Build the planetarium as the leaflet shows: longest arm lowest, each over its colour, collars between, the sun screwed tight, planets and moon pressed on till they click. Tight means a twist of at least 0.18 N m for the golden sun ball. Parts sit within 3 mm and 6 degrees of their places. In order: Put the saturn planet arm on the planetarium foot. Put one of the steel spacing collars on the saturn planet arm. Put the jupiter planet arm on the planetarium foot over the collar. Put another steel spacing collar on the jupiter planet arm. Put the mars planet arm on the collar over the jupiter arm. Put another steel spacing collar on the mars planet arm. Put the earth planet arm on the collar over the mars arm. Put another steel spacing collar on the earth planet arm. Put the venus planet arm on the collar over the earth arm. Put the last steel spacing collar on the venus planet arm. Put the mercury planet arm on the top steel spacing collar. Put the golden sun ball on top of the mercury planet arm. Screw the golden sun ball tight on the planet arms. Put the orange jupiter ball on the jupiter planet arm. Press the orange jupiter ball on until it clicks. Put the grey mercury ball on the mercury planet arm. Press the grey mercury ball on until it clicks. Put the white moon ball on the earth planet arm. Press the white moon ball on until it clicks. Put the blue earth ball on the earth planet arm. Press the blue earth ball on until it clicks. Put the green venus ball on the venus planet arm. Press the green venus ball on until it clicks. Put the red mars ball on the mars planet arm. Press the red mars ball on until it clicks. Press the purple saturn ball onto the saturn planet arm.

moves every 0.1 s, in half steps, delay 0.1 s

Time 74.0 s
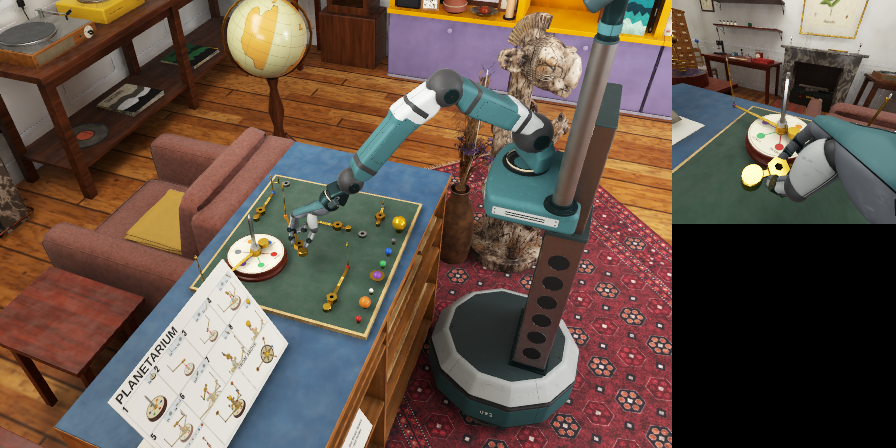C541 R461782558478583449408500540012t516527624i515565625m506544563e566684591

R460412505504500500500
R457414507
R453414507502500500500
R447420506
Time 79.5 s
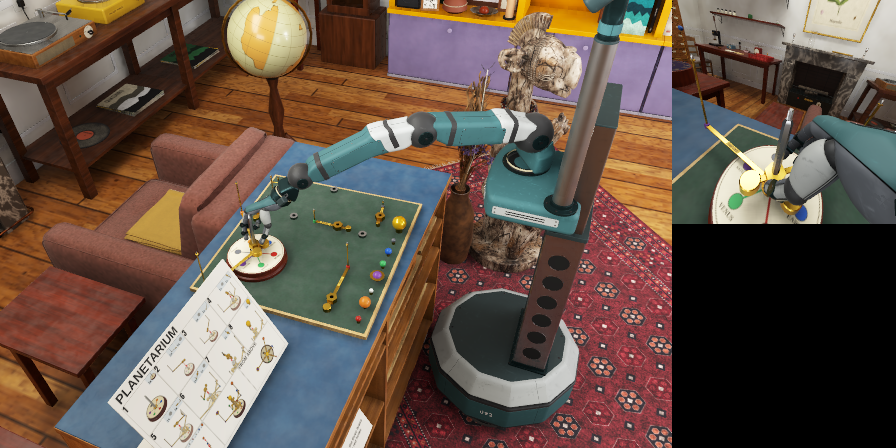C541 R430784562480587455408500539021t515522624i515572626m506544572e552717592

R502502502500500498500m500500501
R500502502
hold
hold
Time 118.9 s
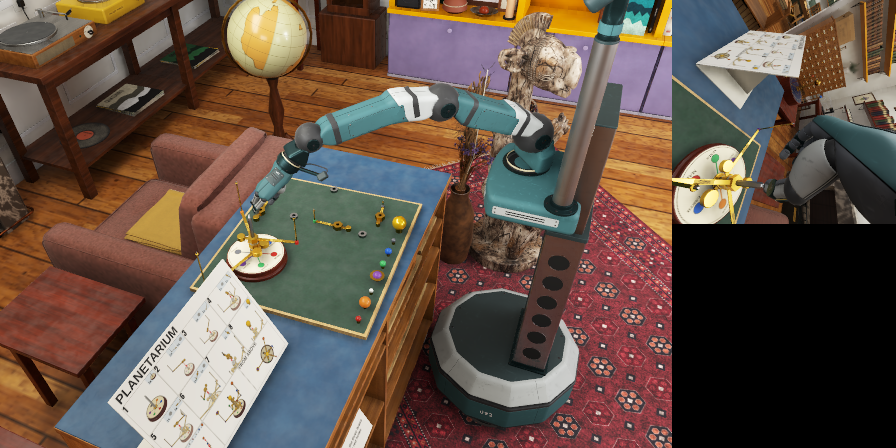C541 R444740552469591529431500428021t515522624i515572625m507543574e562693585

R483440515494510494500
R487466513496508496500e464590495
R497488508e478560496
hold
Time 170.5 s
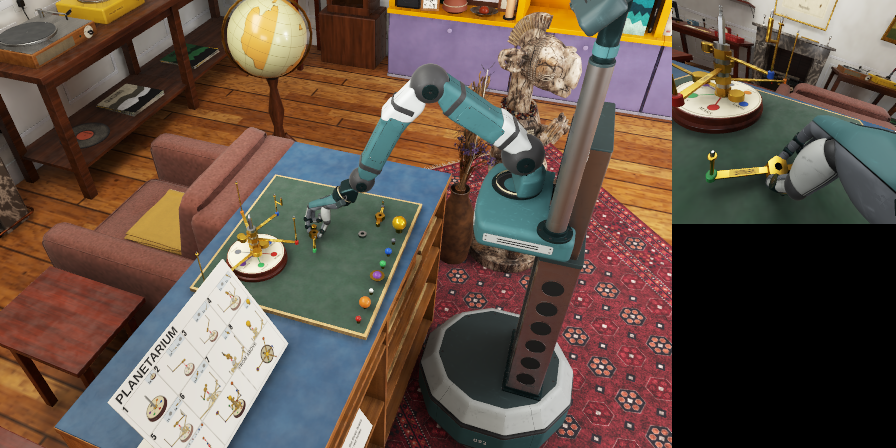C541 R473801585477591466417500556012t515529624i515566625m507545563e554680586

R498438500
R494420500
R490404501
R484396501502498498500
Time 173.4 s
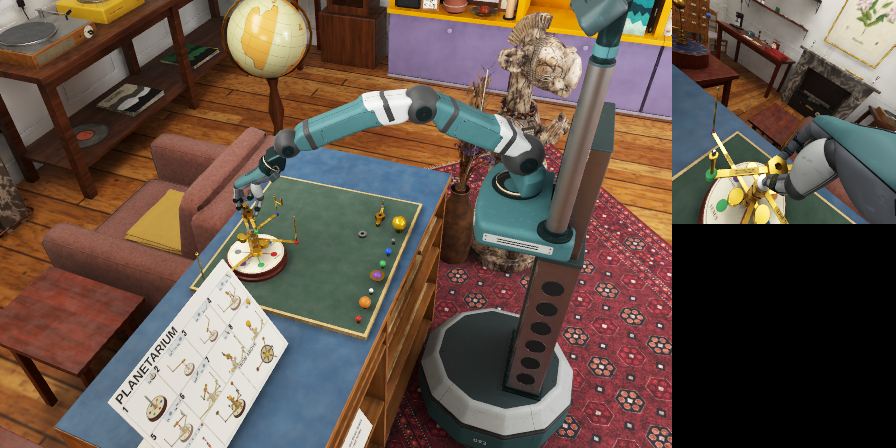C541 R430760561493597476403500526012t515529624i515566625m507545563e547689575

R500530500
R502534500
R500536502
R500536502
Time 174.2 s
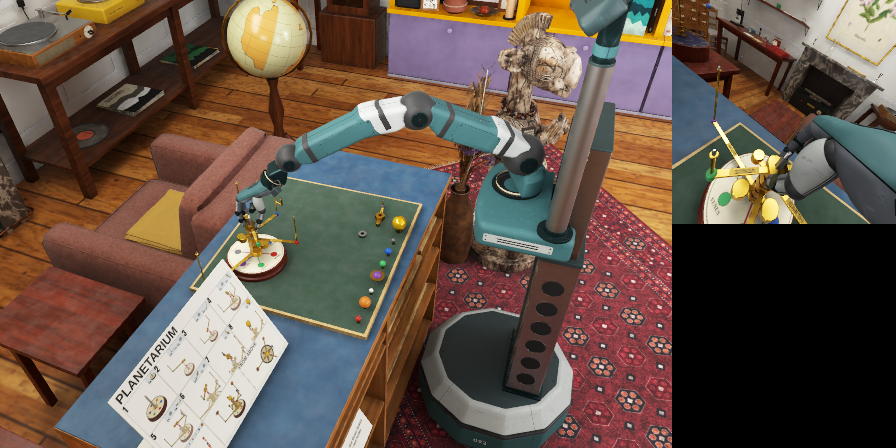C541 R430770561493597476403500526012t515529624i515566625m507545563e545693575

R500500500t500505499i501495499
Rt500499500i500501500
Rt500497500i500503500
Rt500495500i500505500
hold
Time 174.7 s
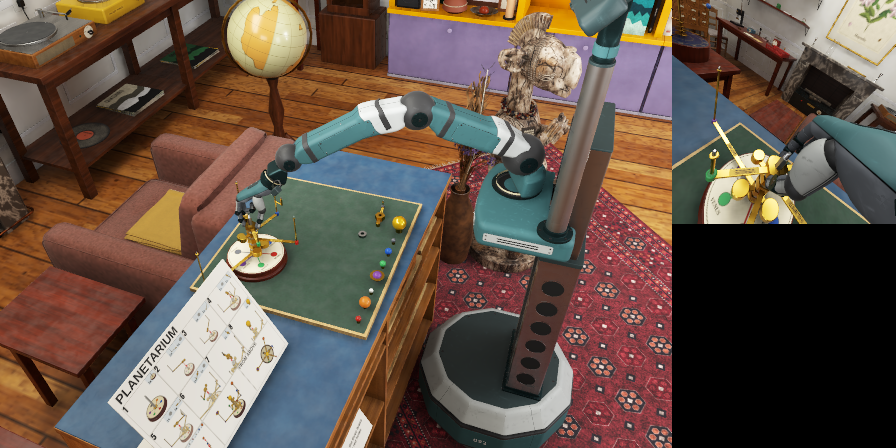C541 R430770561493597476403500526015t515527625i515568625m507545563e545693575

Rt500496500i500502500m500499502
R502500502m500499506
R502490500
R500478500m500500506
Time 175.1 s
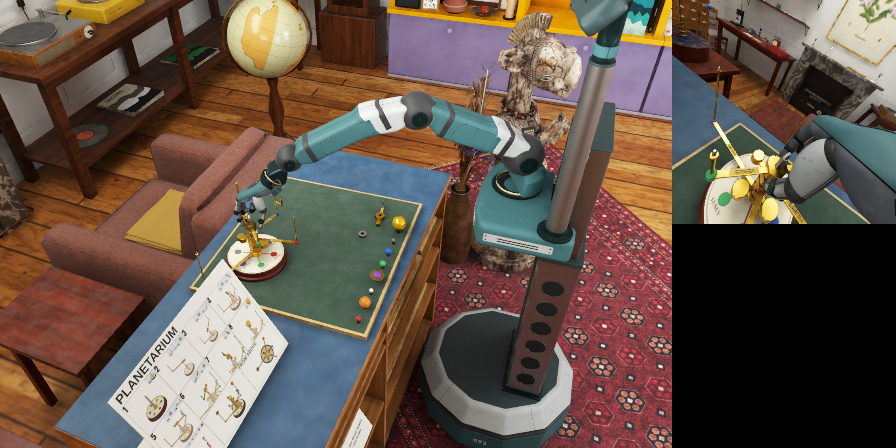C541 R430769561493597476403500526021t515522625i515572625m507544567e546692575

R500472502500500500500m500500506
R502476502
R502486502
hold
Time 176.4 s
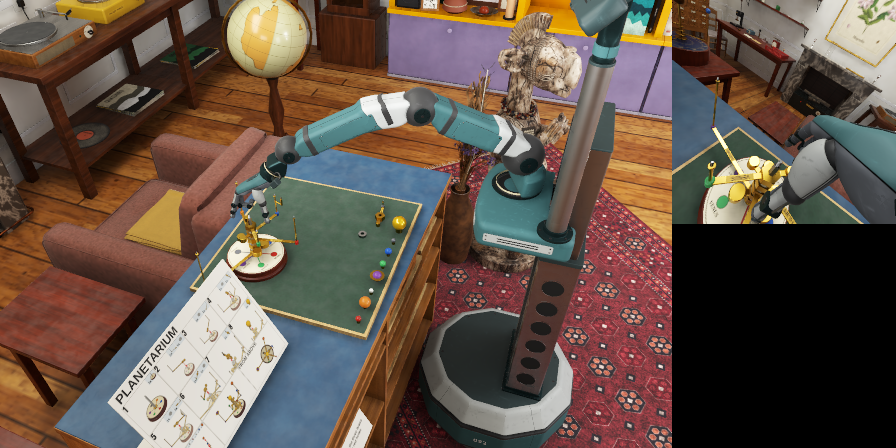C541 R430764562493597476403500526064t515493625i515602625m507543574e547690575

Ri500503499
hold
hold
hold
R514492507t500511501i500488502
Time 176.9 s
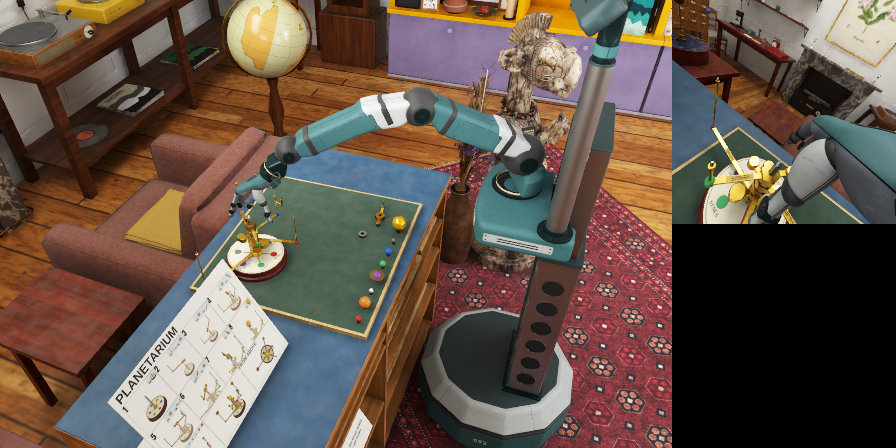C541 R430764562493597476403500526072t515488623i515606624m507543574e547690575

R531480514500502500500
R558464528500504500500t500514500i500487501
R581456538500506500500t500510496i500489492
R599454543500508500500t500512489i500489488
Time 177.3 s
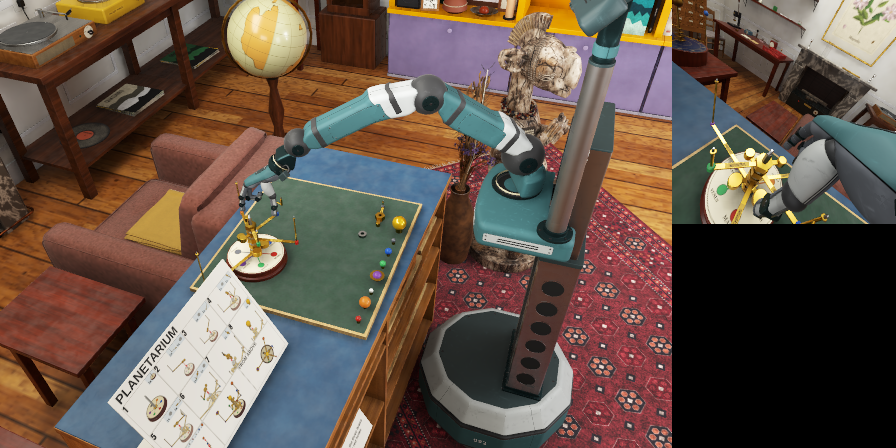C541 R438759565492597476404499528052t515501624i515592625m507543574e552682577

R607460544500508498500t501513484i501488483
R613476542500508498500t501509486i501490488
R617496540500508498500t501509493i501494496
R616524534498508498500t499502499i500499500
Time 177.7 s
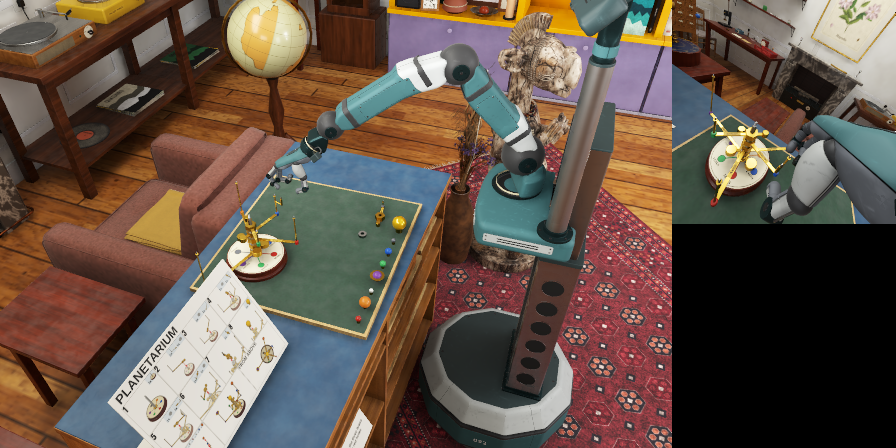C541 R463752575490596476406499534028t516516608i516575608m507543574e574661580

R612546530498508498500t500502499i501497500
R605566524498506498500t500502498i500499498
R599578519500506498500i500497498
R591588519500506498500t500501499i500498499
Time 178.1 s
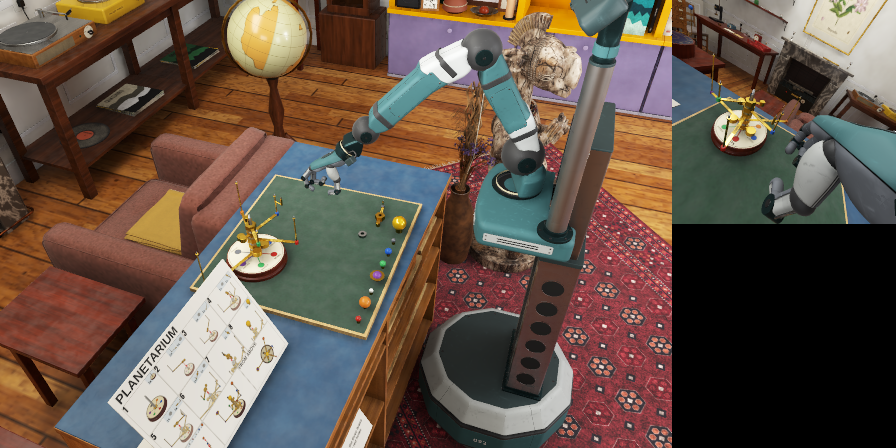C541 R483761579489596475408499538025t516519607i517574608m507543574e583656581

R585592516t500504499i501494498m500500499
R579598514500504498500t500502500i500499500m499500501
R573600513500506498500t500502500i500497500m499500500
R561594512i500502501m500500501
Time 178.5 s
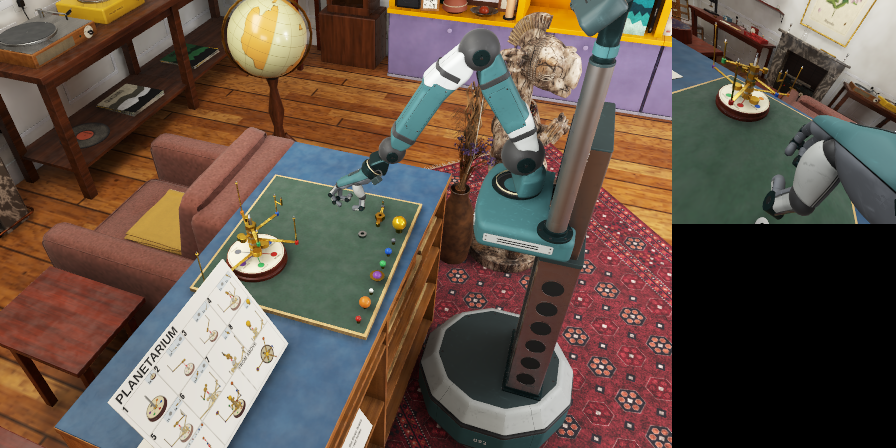C541 R502782582488596475409500542020t516522606i517570607m506543574e580658583

R549584512500504500500t501500500
R534564506
R518544503
R506522502
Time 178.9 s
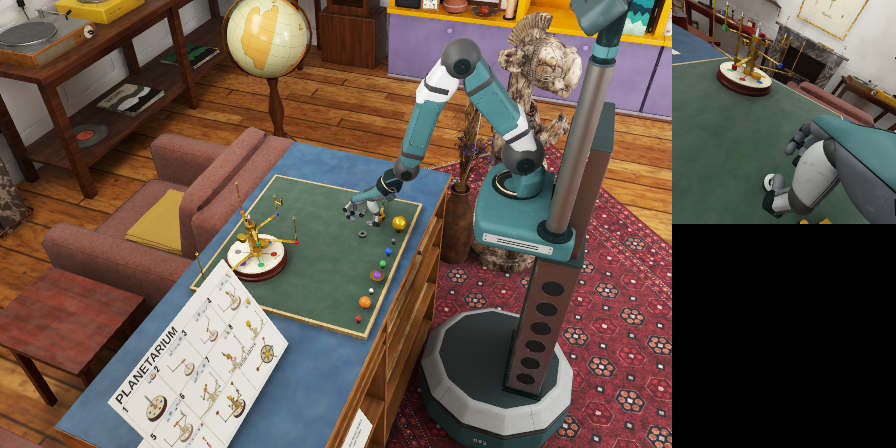C541 R509795584488596475410500543020t517522606i517571607m506543574e572663585

R502510502
hold
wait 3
R500512500
R500526500
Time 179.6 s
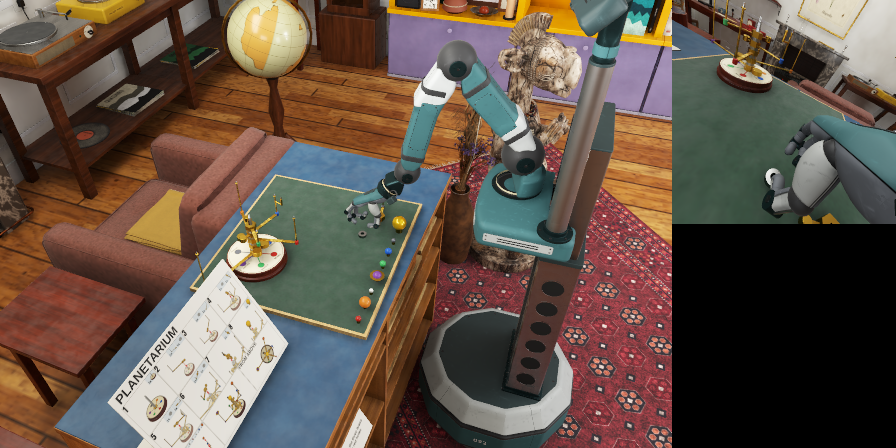C541 R509797584488596475410500543020t517522606i517571607m506543574e570665585

R500538500
R500542500
R500538500
R500530500t500505500i500495500
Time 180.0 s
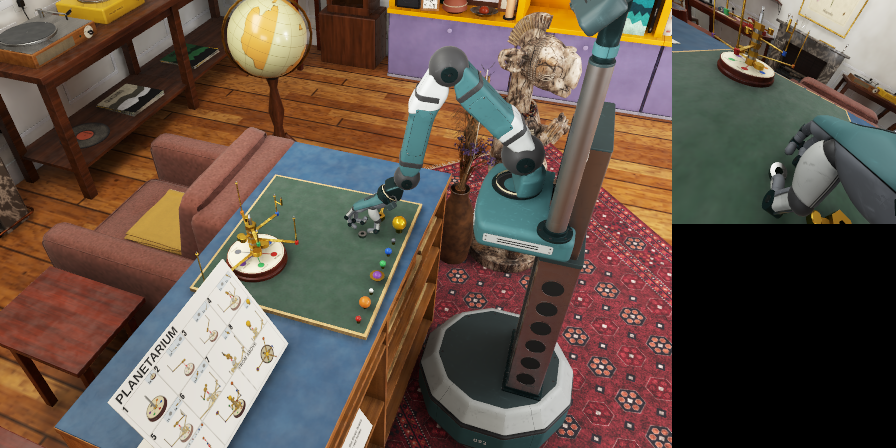C541 R509803584488596475410500543020t517522606i517572607m506543574e564669586

R500518500
hold
R502504502i500495500
R502504502t500501500
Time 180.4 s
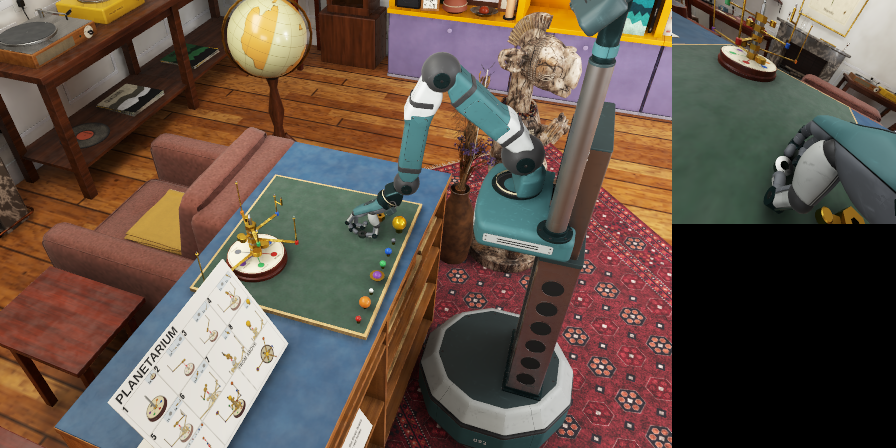C541 R509807584488596475410500543014t517526606i517567607m506543574e561672586

R500504500t500502500i500495500
Rt501500500i500499500
R500504500t500500499i500499499m500500499
Rt500503499i500497498m500500497
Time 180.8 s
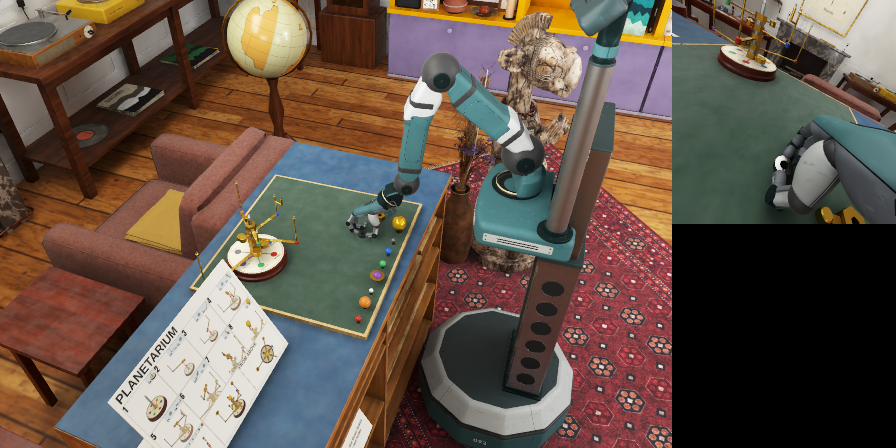C541 R509807584488596475410500543012t517527606i518564608m507543574e561672586

Rt500503499i501497498
Rt500504499i501496499m500500497
R500496500m500500497
R500486500m500500497
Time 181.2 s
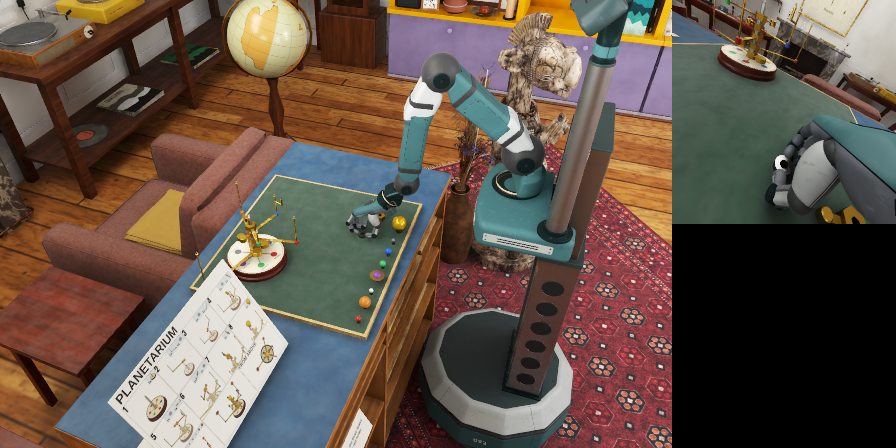C541 R509807584488596475410500543010t518529606i518564607m507544571e561672586

R492474495m500500497
R481462491500498500500
R469452484500496500500i501495498m500500497
R459444479500494500500
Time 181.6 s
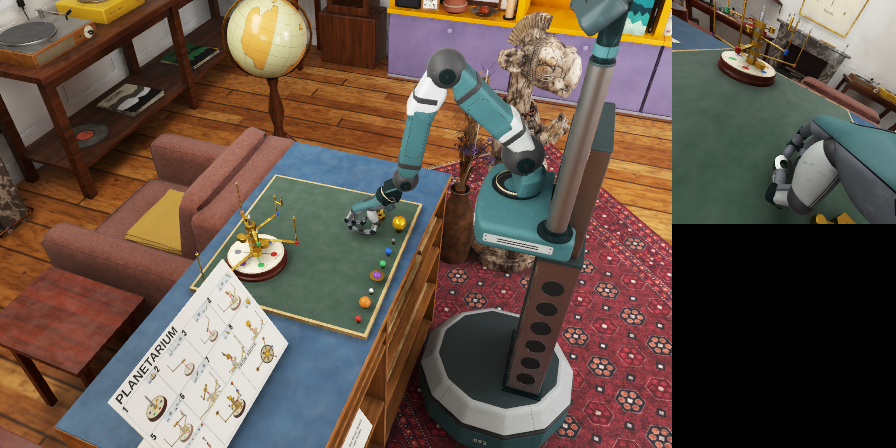C541 R508802583488596475410500543010t518529606i518564608m507544568e565669585

R454442477500494500500
R452440476500494500500m500500497
R450442476500494500500
R450442476500494500500
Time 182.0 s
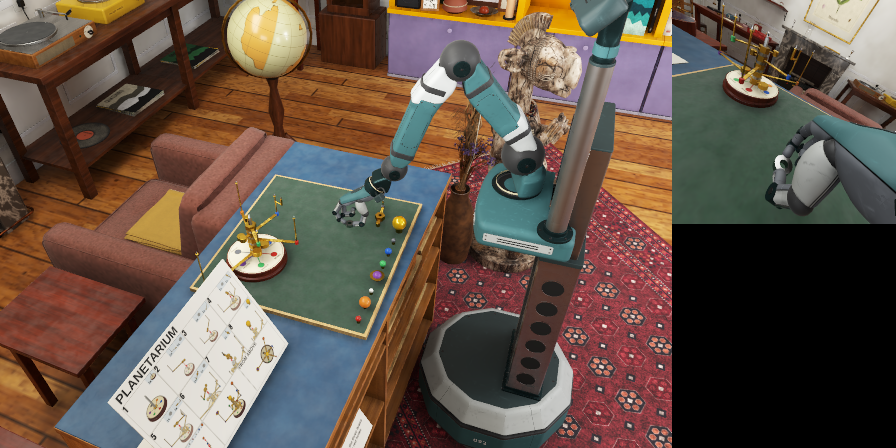C541 R499790579489596475408500539010t518529606i518564608m507544565e572663582

R450444476500494500500m500501499
R448444476500494500500
R445448478
R443448478500496502500
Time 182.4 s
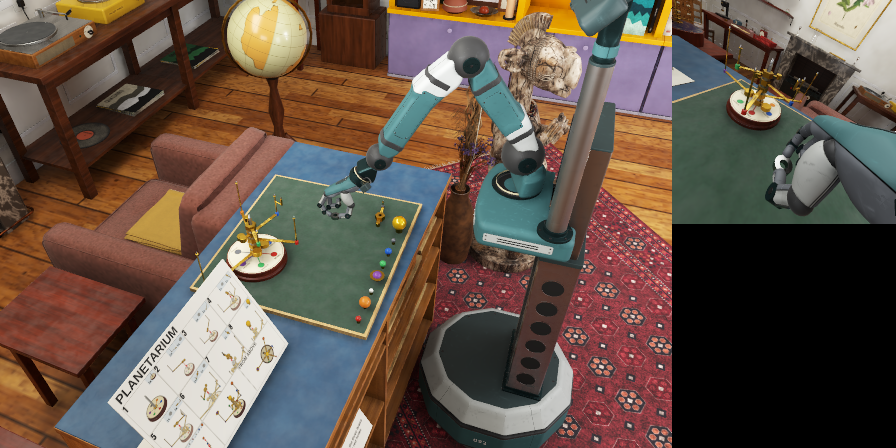C541 R487776574491596474406500535010t518529606i518564608m507544563e576660580

R443448478500496502500
R443450478500496500500
R441452480500496500500
R437456479
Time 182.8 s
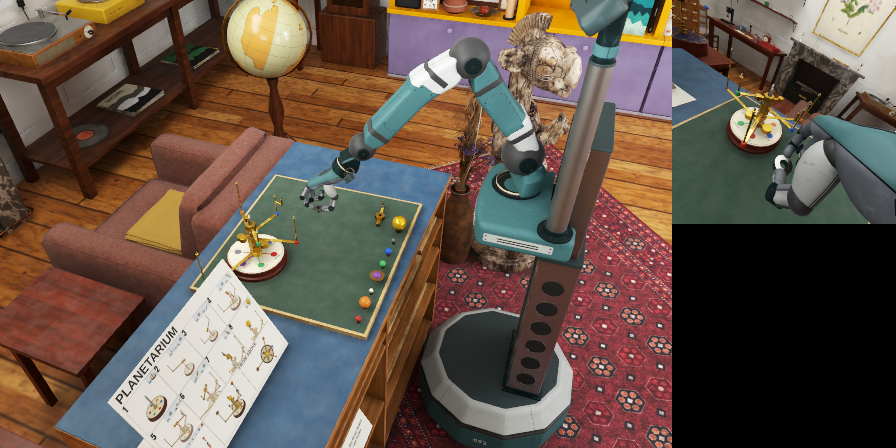C541 R475766569491596474405500532010t518529606i518564608m507545563e575661579

R435458479500496502500
R433460481
R431464481500498500500
R429470483500498500500
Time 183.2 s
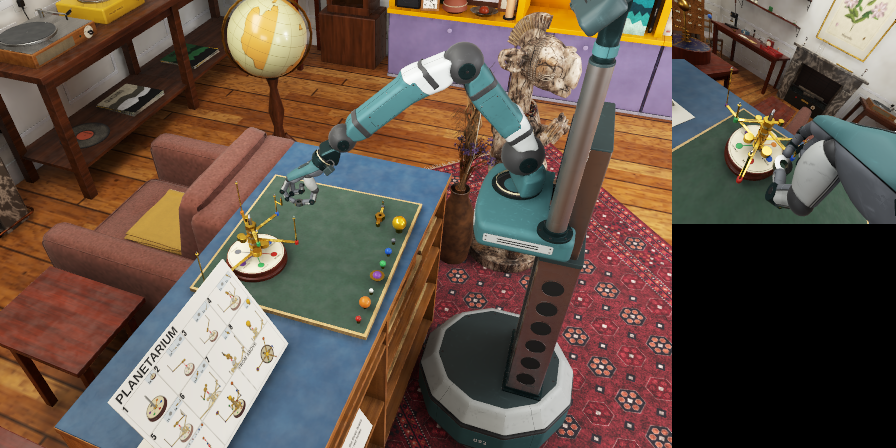C541 R461756566492596474405500530010t518529606i518564608m507545563e569665577

R427478485
R425484487500498502500
R423494486
R423506488
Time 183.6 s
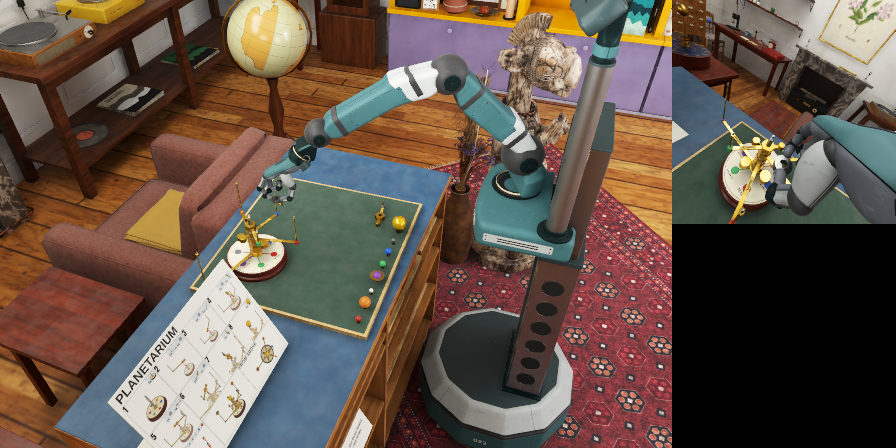C541 R446752562492596474404500528010t518529606i518564608m507545563e560673576

R426520491
R434534493
R450540494
R472538496
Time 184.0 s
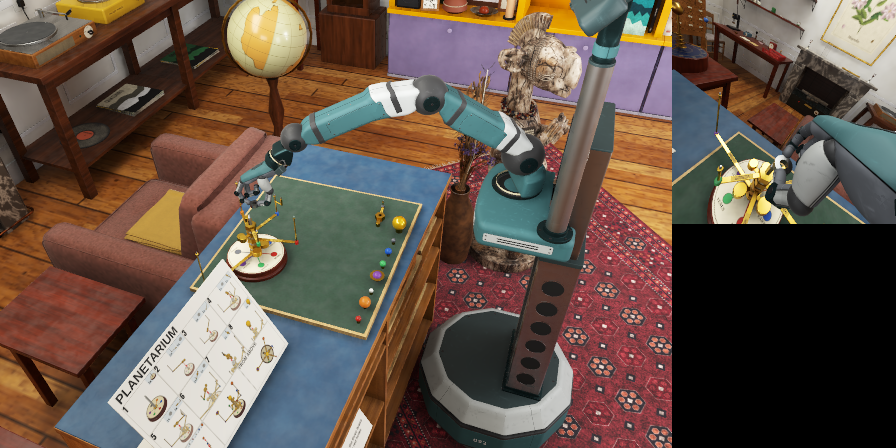C541 R433755561493596474404500528010t518529606i518564608m507545563e551684575

R488526499
hold
hold
hold
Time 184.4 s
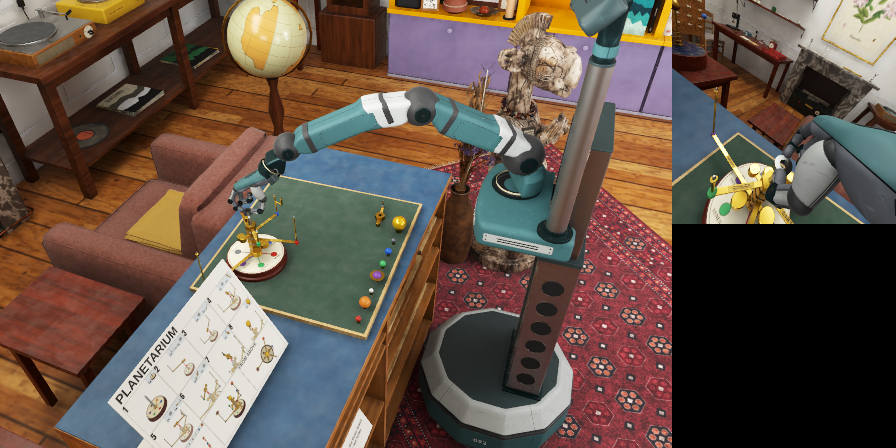C541 R429760560492596474404500528010t518529606i518564608m507545563e547690575

R502510502
R504518502
R504526502
R502526500
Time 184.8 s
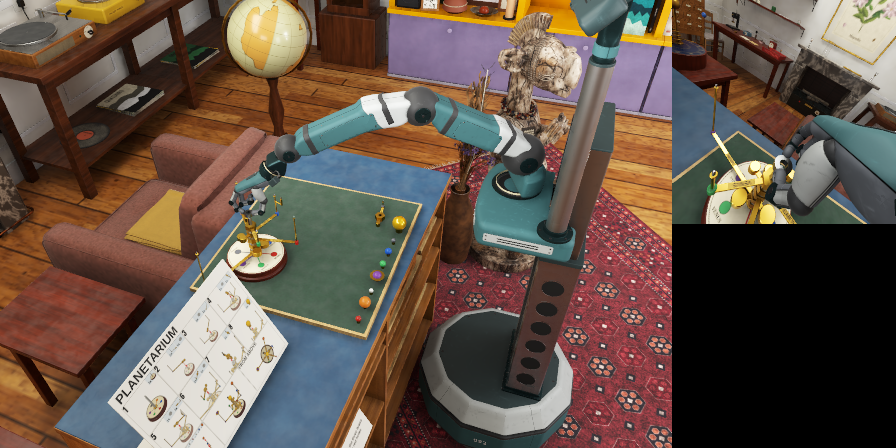C541 R429763561492596474404500528010t518529606i518564608m507545563e547690575

R500528500
R500528500
R500528500
R500528500
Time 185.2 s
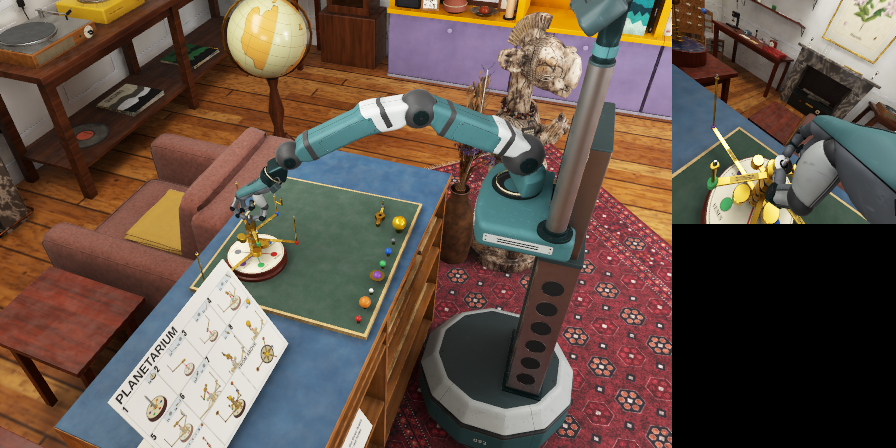C541 R429768561492596474404500528010t518529606i518564608m507545563e546691575

R500520500
hold
hold
Rt500501499i500496498
R500500500t500501500i500499500
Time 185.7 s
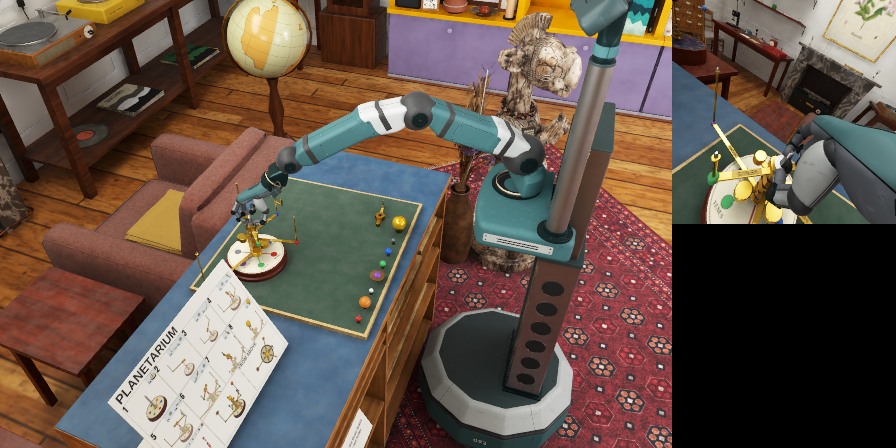C541 R429771561492596474404500528010t518529606i518564608m507545563e545693575

Rt500499500i500501500
Rt499497500i500503500
Rt499494500i500505500
Rt499493500i499506499m500499505
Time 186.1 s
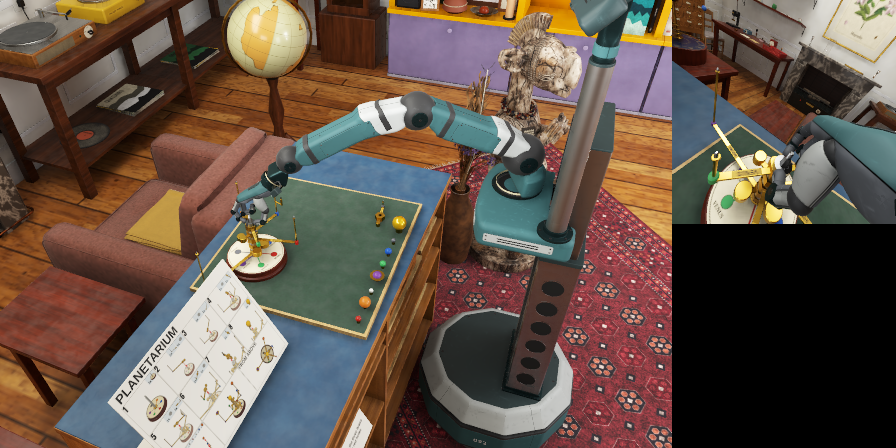C541 R429771561492596474404500528013t517527606i518566608m507545563e545693575

Rt500496500i499504500m500498507
R500500500t500499500m500499509
R500486500
R498468498m500501504
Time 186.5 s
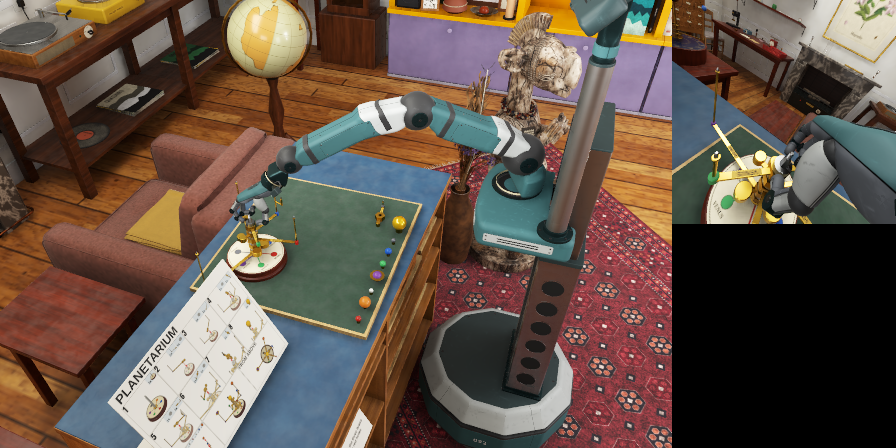C541 R429770560492596474404500528020t517522606i517571608m507543571e546692575

R493454489500498500500
R488450477502496498500m500500502
R478438464504492498500
R475430460506488498500
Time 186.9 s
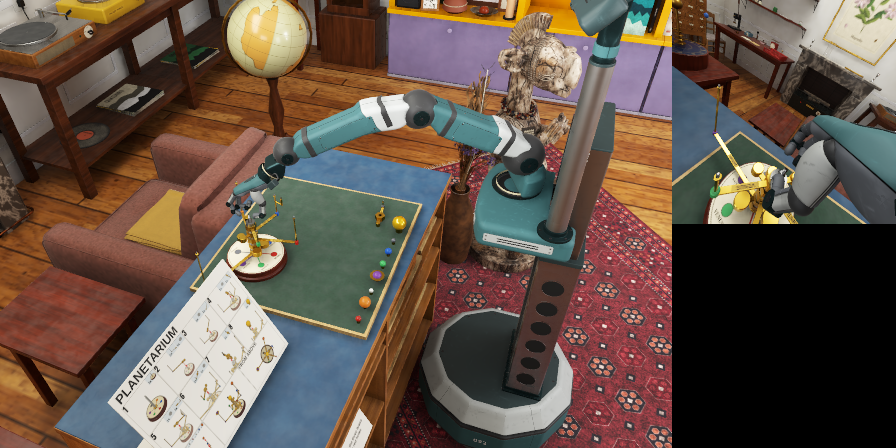C541 R427760557493596474403500526020t517523606i517571608m507543574e545693573

R487430481508486499500
R505448508510488497500
R520478531510490499500
R527510538510492499500
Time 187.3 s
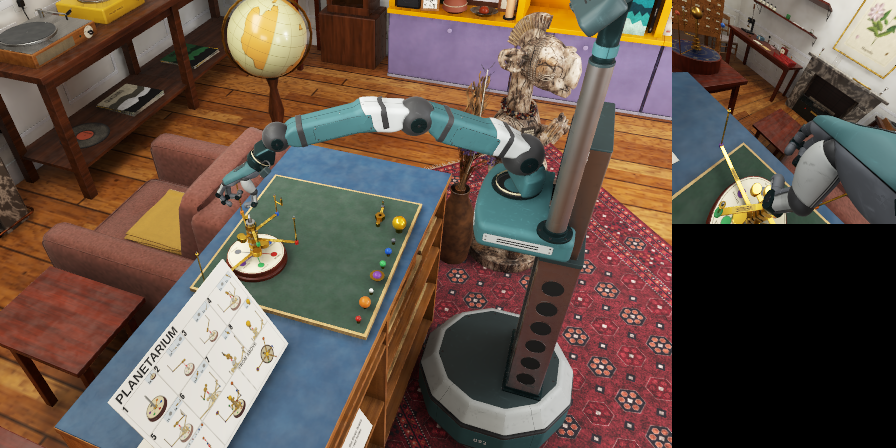C541 R425748555496598479402500518020t517523606i517571608m507543574e545695573

R520530530
R511534517
R504524506
R502512502
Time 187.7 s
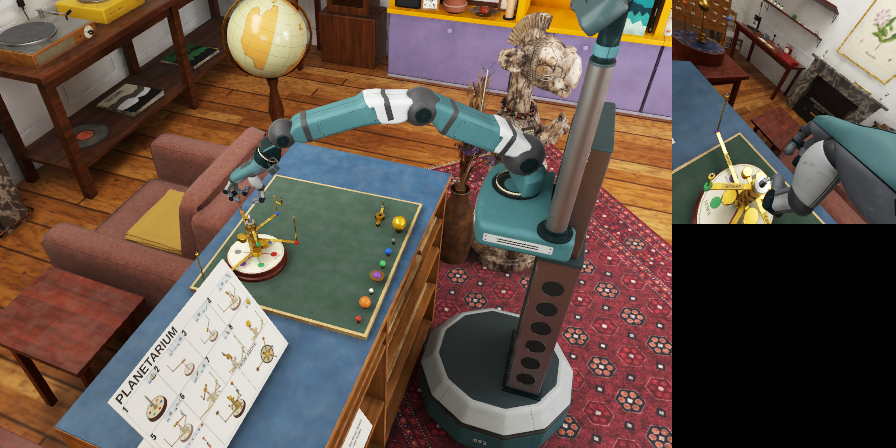C541 R429753561497599483401500515020t517523606i517571608m507543574e547689575

hold
hold
R500502500
R500496500
R500486500e500484500
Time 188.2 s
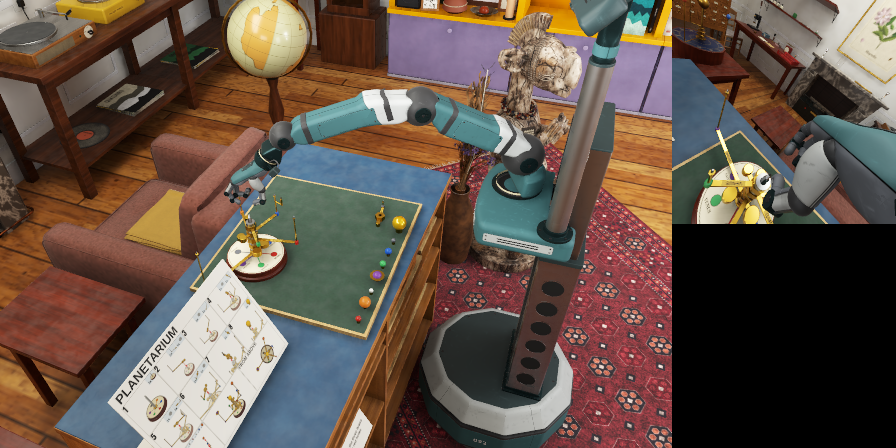C541 R429753561497599483401500515020t517523606i517571608m507543574e547690575

R500474500e500470500
R500462500e500458500
R500454500e502454500
R500444500e502450500
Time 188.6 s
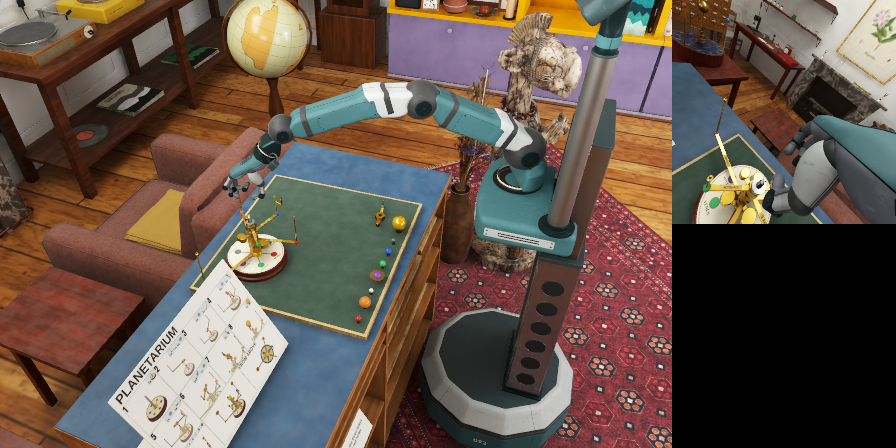C541 R429746561497599483401500515020t517523606i517571608m507543574e547685575

R502450500e502452500
R502456500e502454500
R500460500e500456500
R500458500e500456500
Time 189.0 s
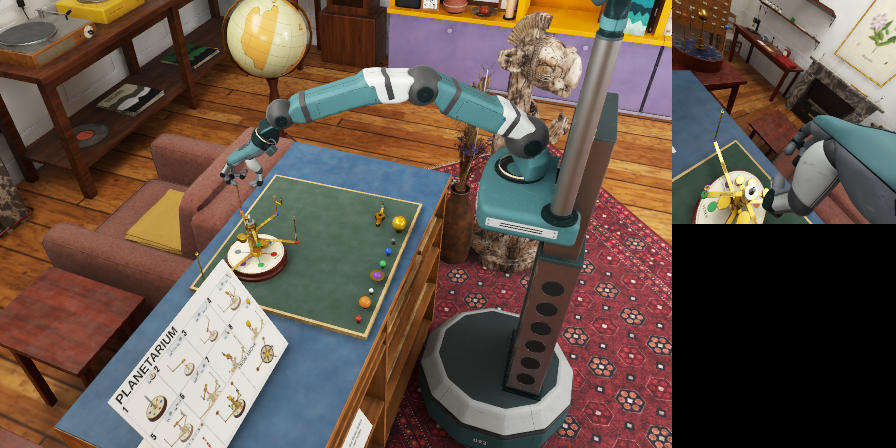C541 R429735561497599483401500515020t517523606i517571608m507543574e547673575

R500462502e500456500
R502460502e500454500
R500458500e502454500
R500460500e500456500
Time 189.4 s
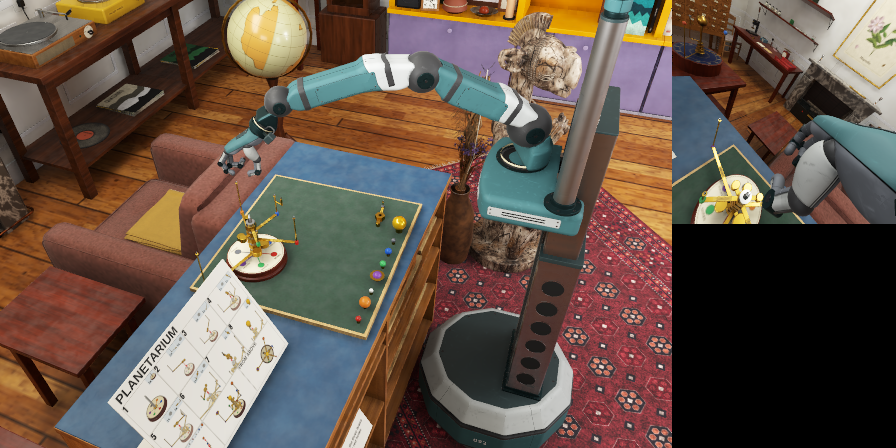C541 R429726561497599483401500515020t517523606i517571608m507543574e547664575

R500460500e500456500
R500462500e500456500
R502458500e502454500
R502460500e502456500
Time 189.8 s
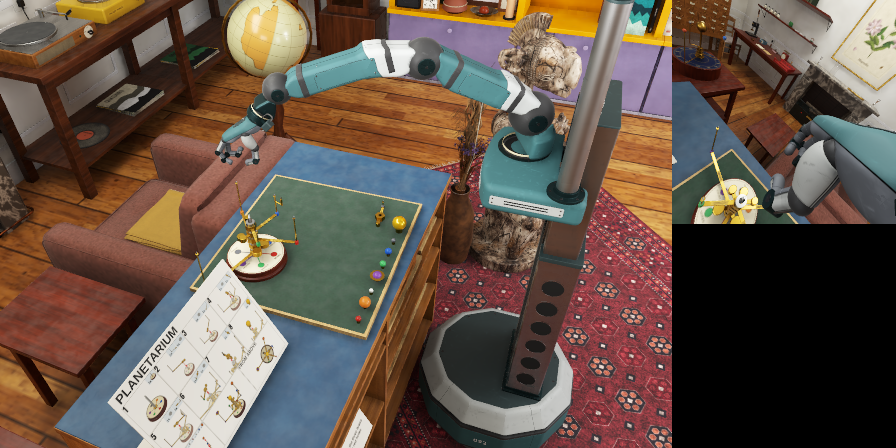C541 R429718561497599483401500515020t517523606i517571608m507543574e547657575

R500460500e502458500
R500460502e500458500
R500462502e500458500
R500466500e500458500
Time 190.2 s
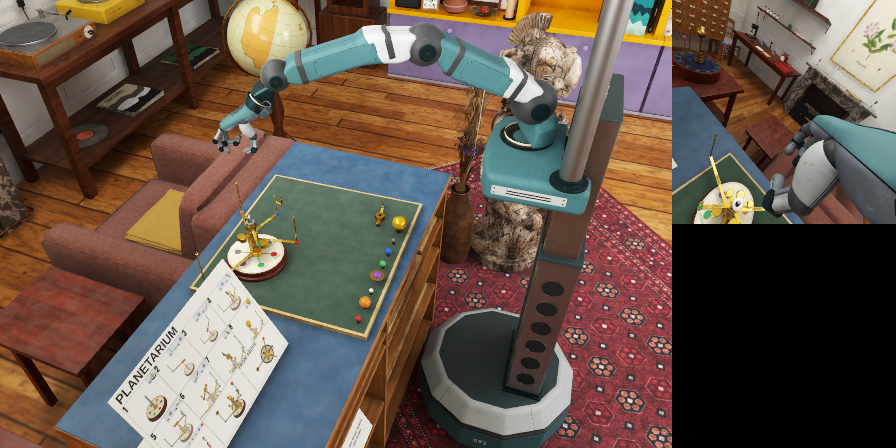C541 R429709561497599483401500515020t517523606i517571608m507543574e547649575

R500472500e500458500
R500484500e500470500
hold
hold
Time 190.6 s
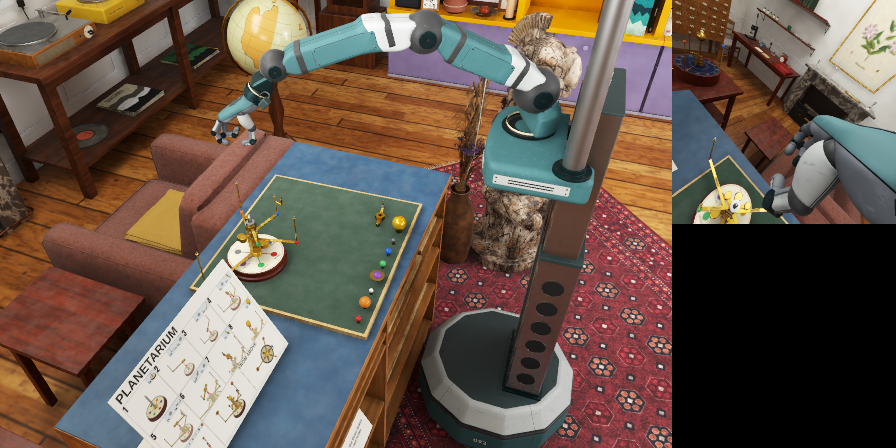C541 R429704561498599483401500515020t517523606i517571608m507543574e547641575

hold
R502498500
hold
hold
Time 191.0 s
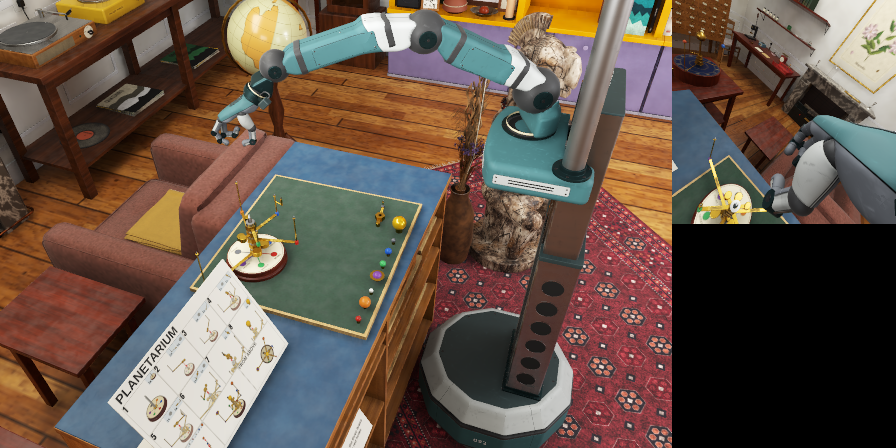C541 R429704561497599483401500515020t517523606i517571608m507543574e547641575

Rt500497505i498505507
Rt501487515i497517516
Rt500475517i498528515
Rt499470511i500527508
